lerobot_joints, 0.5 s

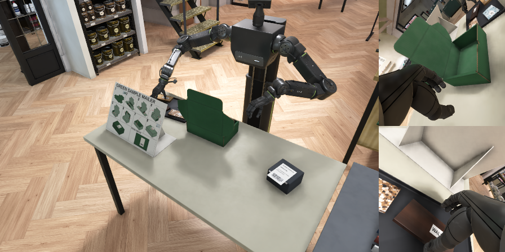R joints 29 69 -46 96 47 -46 39, 523 -413 59, 0 0 -100, 99 -11 0, 72, tips 12 -3 104, 17 82 105, 3 81 105, -11 81 103, -23 80 90. L joints 4 56 -9 130 58 -60 -11, 447 224 163, 25 -1 -97, -66 73 -18, 35, tips 12 -15 104, 18 -63 105, 3 -63 105, -11 -64 102, -23 -66 92. Torso joints 754. Base. Camera 1535 723 1023, -59 -52 -62, -63 77 -5
{"right_j1.pos": 29.2, "right_j2.pos": 69.0, "right_j3.pos": -46.4, "right_j4.pos": 95.6, "right_j5.pos": 46.9, "right_j6.pos": -45.8, "right_j7.pos": 39.0, "right_grip.pos": 89, "right_thumb_x.pos": 12.1, "right_thumb_y.pos": -3.2, "right_thumb_z.pos": 104.2, "right_index_x.pos": 17.4, "right_index_y.pos": 81.6, "right_index_z.pos": 105.2, "right_middle_x.pos": 3.1, "right_middle_y.pos": 80.9, "right_middle_z.pos": 105.4, "right_ring_x.pos": -10.9, "right_ring_y.pos": 81.4, "right_ring_z.pos": 102.5, "right_little_x.pos": -22.6, "right_little_y.pos": 80.1, "right_little_z.pos": 89.7, "left_j1.pos": 3.9, "left_j2.pos": 56.1, "left_j3.pos": -8.9, "left_j4.pos": 129.9, "left_j5.pos": 58.4, "left_j6.pos": -59.7, "left_j7.pos": -11.1, "left_grip.pos": 43, "left_thumb_x.pos": 12.3, "left_thumb_y.pos": -15.5, "left_thumb_z.pos": 104.4, "left_index_x.pos": 17.5, "left_index_y.pos": -63.0, "left_index_z.pos": 105.4, "left_middle_x.pos": 3.1, "left_middle_y.pos": -62.8, "left_middle_z.pos": 105.5, "left_ring_x.pos": -10.8, "left_ring_y.pos": -63.6, "left_ring_z.pos": 102.1, "left_little_x.pos": -23.0, "left_little_y.pos": -65.6, "left_little_z.pos": 91.7, "t1.pos": 754.4, "forward.pos": 0.0, "left.pos": 0.0, "turn_left.pos": 0.0}

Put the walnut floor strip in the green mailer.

{"right_j1.pos": 26.8, "right_j2.pos": 65.3, "right_j3.pos": -47.5, "right_j4.pos": 90.6, "right_j5.pos": 43.4, "right_j6.pos": -41.7, "right_j7.pos": 39.2, "right_grip.pos": 75, "right_thumb_x.pos": 12.2, "right_thumb_y.pos": 3.1, "right_thumb_z.pos": 104.2, "right_index_x.pos": 17.4, "right_index_y.pos": 75.5, "right_index_z.pos": 105.2, "right_middle_x.pos": 3.1, "right_middle_y.pos": 75.9, "right_middle_z.pos": 105.4, "right_ring_x.pos": -10.9, "right_ring_y.pos": 77.4, "right_ring_z.pos": 102.5, "right_little_x.pos": -22.7, "right_little_y.pos": 74.2, "right_little_z.pos": 91.9, "left_j1.pos": 3.9, "left_j2.pos": 56.1, "left_j3.pos": -8.9, "left_j4.pos": 130.0, "left_j5.pos": 58.4, "left_j6.pos": -59.7, "left_j7.pos": -11.1, "left_grip.pos": 43, "left_thumb_x.pos": 12.4, "left_thumb_y.pos": -15.5, "left_thumb_z.pos": 105.2, "left_index_x.pos": 17.9, "left_index_y.pos": -63.6, "left_index_z.pos": 105.6, "left_middle_x.pos": 3.1, "left_middle_y.pos": -62.9, "left_middle_z.pos": 105.4, "left_ring_x.pos": -10.8, "left_ring_y.pos": -63.7, "left_ring_z.pos": 102.1, "left_little_x.pos": -23.0, "left_little_y.pos": -65.7, "left_little_z.pos": 91.7, "t1.pos": 754.4, "forward.pos": 0.2, "left.pos": 0.0, "turn_left.pos": 0.0}
